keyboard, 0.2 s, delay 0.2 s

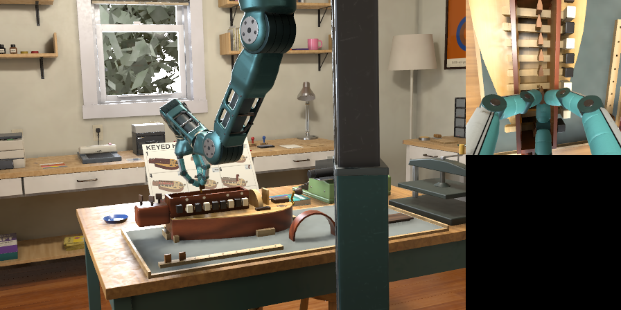R -114 325 1669, 25 96 -8, -15 -5 -99, 4, tips 0 -11 151, 9 5 151, -8 5 151. Base. Camera 503, 0 14 99, 100 3 0

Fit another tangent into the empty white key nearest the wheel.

> f2 x4
